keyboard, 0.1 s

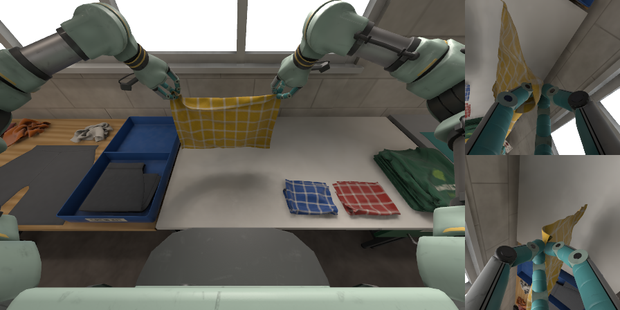R 166 268 527, -11 85 52, -34 46 -82, 0, tips 0 -5 146, 2 9 148, -8 -1 148. L -205 267 526, 24 83 51, -80 -12 59, 0, tips 0 6 147, 7 -5 149, -6 -1 148. Base. Head 0 49. Camera 1502, 0 75 66, 100 0 0

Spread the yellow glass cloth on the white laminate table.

R> z42 L> d1 z43
